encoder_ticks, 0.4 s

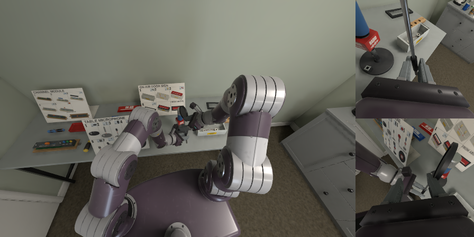R joints 23 -4 39 122 82 44 33, 392 -165 353, 45 55 -70, 78 -63 1, 62. L joints -35 50 27 98 140 54 10, 396 -186 188, 25 -80 -54, -93 -35 10, 21. Torso joints 851. Base. Camera 15 -24 920, 59 -16 -79, -27 -96 0
2307,1998,2491,3431,2980,2546,2429,62,1654,2618,2357,3166,3639,2660,2163,21,851,0,0,2048

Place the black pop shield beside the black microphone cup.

2305,2007,2489,3425,2974,2548,2433,62,1647,2612,2363,3168,3656,2662,2130,0,851,0,0,2048
